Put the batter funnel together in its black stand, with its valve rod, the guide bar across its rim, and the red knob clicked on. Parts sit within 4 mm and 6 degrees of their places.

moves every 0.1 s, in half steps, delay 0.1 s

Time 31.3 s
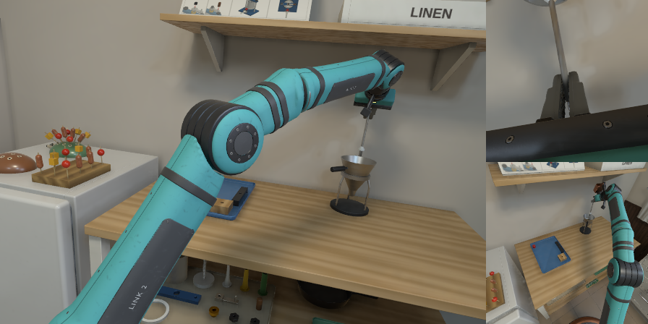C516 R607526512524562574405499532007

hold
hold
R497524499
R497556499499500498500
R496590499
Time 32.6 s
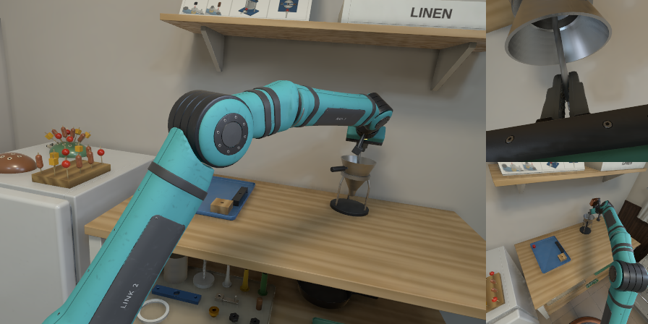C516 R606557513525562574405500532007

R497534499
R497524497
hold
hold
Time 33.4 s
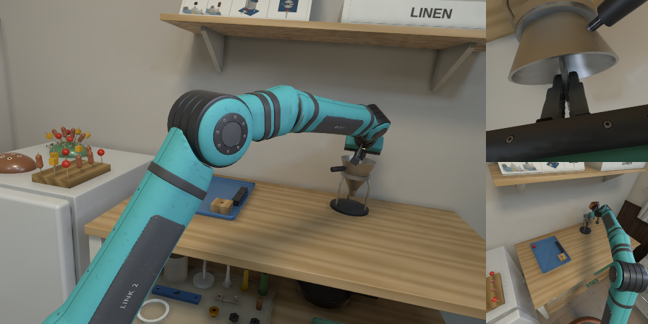C516 R606563513525562574405500532007

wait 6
R497494499
hold
hold
hold
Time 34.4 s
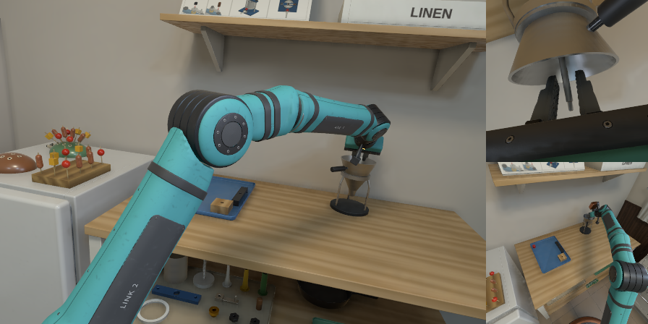C516 R606563513525562574405500532023

R491480480
R483462461500500500505
R465436446
R445424445497498499506
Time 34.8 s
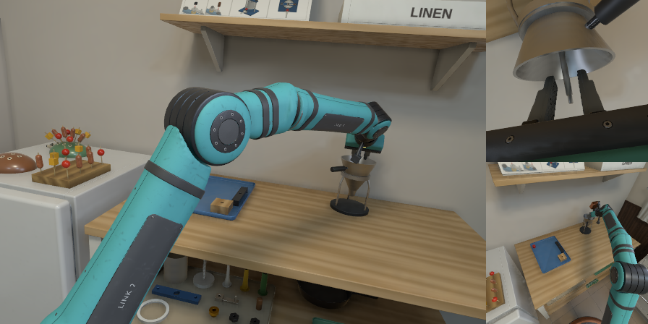C516 R604558508525562574405500532028

R414436459496498499500
R387460473494496502505
R369488487
R360510491496496501503
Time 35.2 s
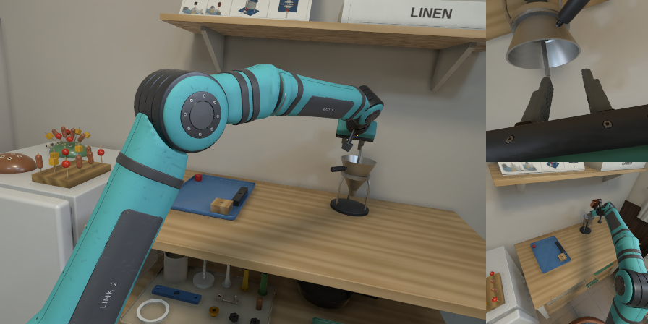C516 R589551503524564573405500531039

R358526495496496501500
R358536497494496502504
R361542499
R364546500496498501503
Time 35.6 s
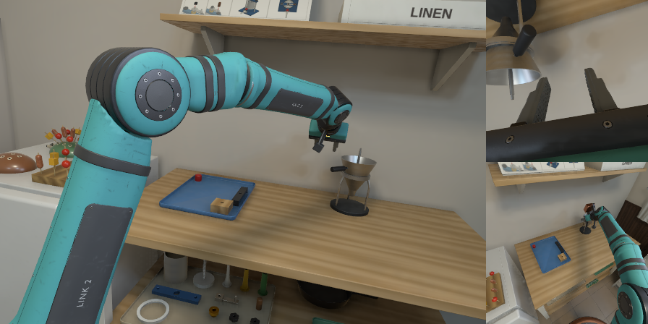C516 R567556503522566572404501529046

R362550500496498501500
R362552500496496501504
R365556501494496502500
R367560502494496502503
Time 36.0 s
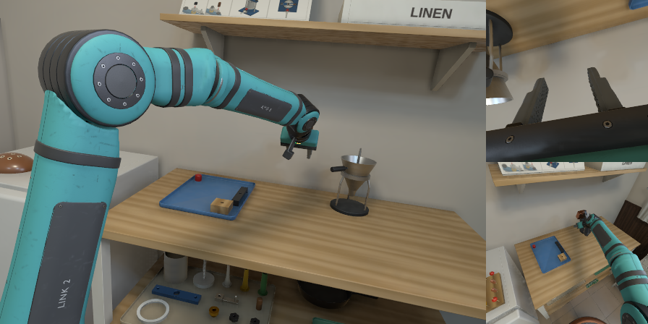C516 R546565503521567571404501528053

R368562503
R370564504497496503500
R371566505497496503500
R375568506
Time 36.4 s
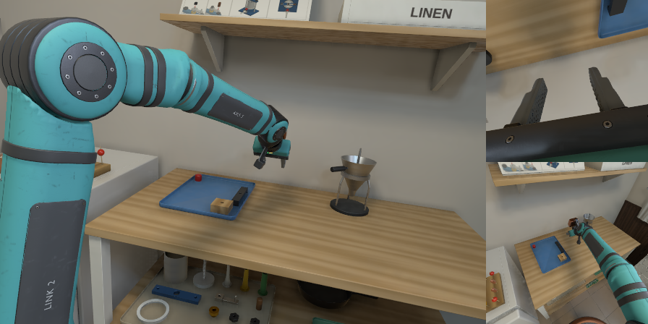C516 R525575504519569570404500526056

R384568507496496501500
R397568509496496501500
R422558508496496501500
R444548508497498503500
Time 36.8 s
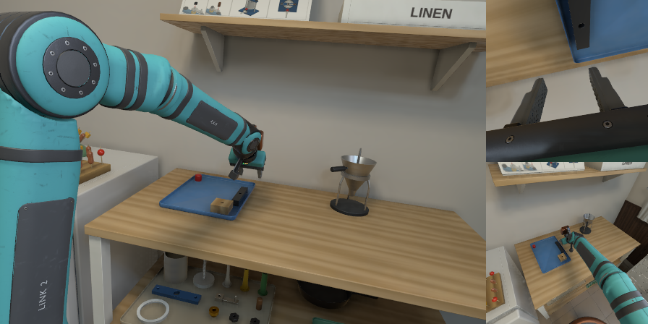C516 R509586505518570569403500525056

R468530504
R484514502
hold
hold
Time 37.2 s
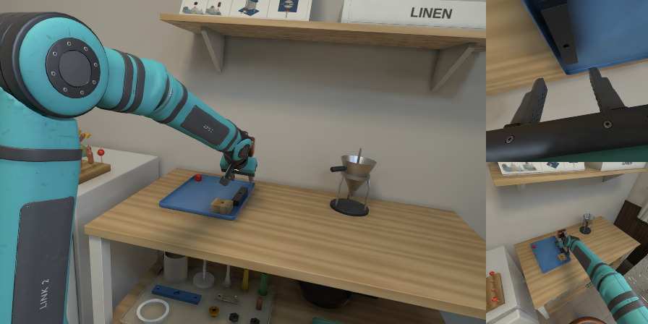C516 R505590506517571568403500524056

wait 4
R501498498
hold
hold
hold
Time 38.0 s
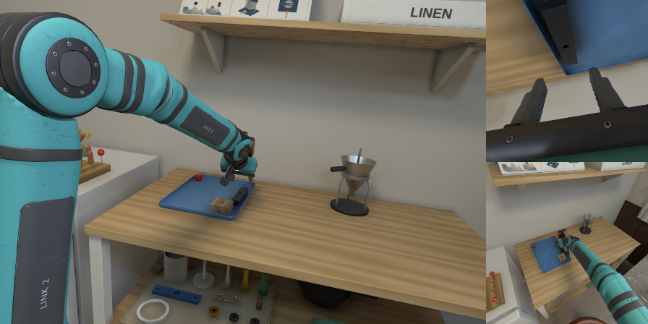C516 R505590506517571568403499524056

hold
R498520509500500498494
R497542519500500498488
R496558526
R496560526500498500496
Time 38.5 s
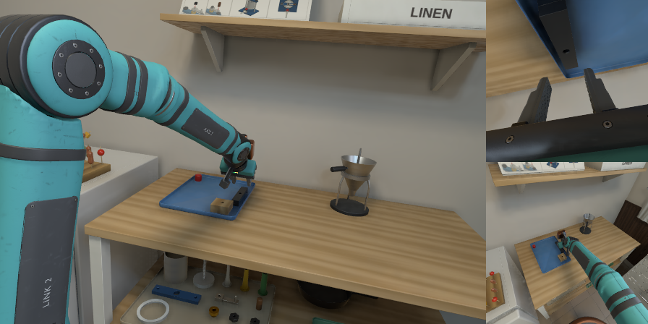C516 R505596509517571568403500524044

R499550519
R499542513500500500500
R499528506
hold
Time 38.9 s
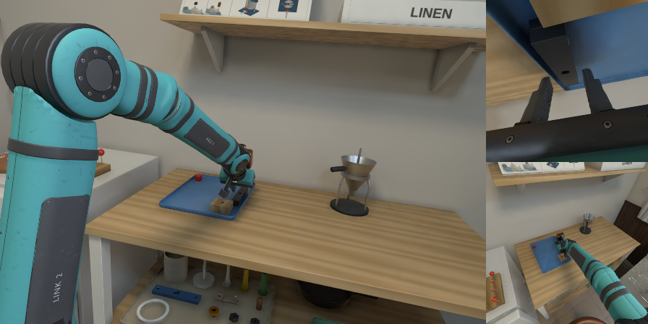C516 R504603511517571568403500524040

hold
hold
hold
R500498498500500500460
hold
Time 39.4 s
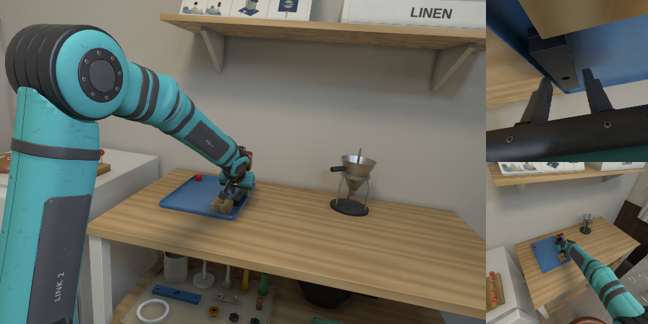C516 R504604511517571568403500524032

hold
hold
R500484498
R502460500
R518432500
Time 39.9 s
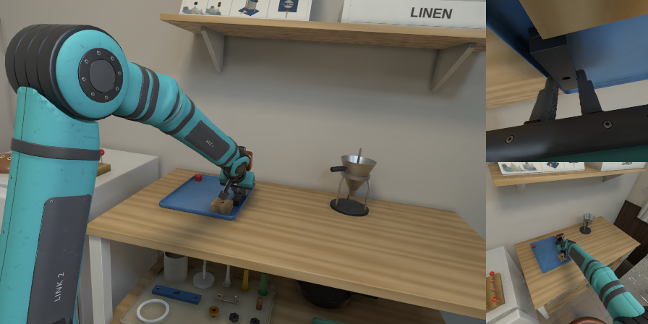C516 R504603511517571568403500524025

R545412497
R574406498
R596406497
R611410498
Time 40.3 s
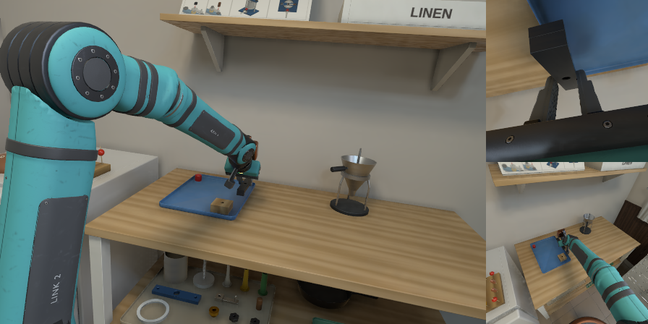C516 R512591511517572568403500524025

R619414498
R621416497
R623420497
R623422497
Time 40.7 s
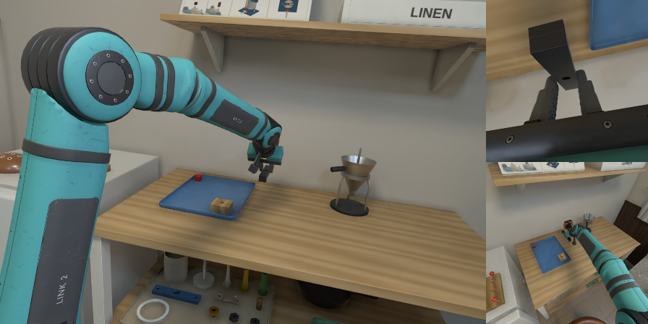C516 R530578511516572568403500524025

R625422496502502500500
R625424498
R625424498
R625428498500502498500
